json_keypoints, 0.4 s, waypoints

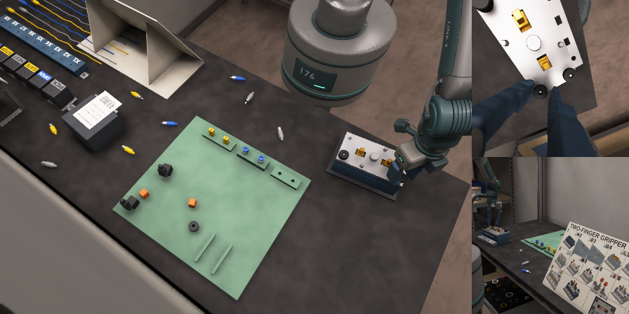R 433 358 94, -10 10 -99, -75 64 14, 30. Base. Camera 948 195 810, -41 -27 -87, -53 85 -1
{"arm": {"points": [445.2, 346.1, 212.4, 452.0, 342.3, 90.1, 414.6, 374.0, 97.1]}, "base": [0.0, 0.0, 0.000]}

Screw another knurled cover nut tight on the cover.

{"arm": {"points": [446.5, 348.1, 211.4, 455.4, 350.4, 88.9, 404.6, 339.0, 96.2]}, "base": [0.6, 0.1, 0.000]}
